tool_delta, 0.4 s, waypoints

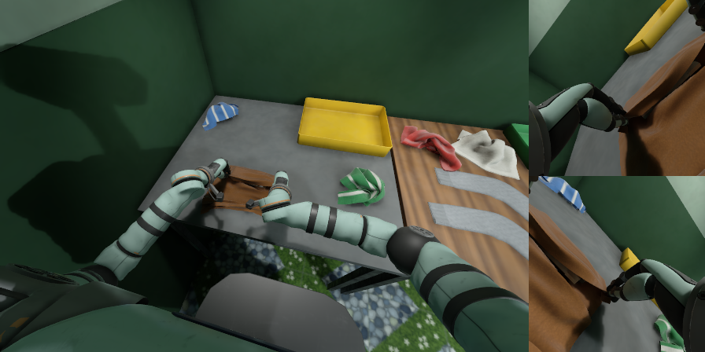R 42 562 362, 8 94 34, 22 -35 91, 0, tips 13 41 104, 19 45 106, 4 36 104. L -149 559 415, 12 94 32, -33 35 -88, 0, tips 13 -32 105, 18 -43 106, 3 -37 105. Base. Head 14 49. Camera 1382, -2 81 58, 100 2 0

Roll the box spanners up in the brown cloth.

R500494503497501498500t504531481i496475486m501491493 L500505504503500500500t505465479i497524486m502511493 B500500500 E499500
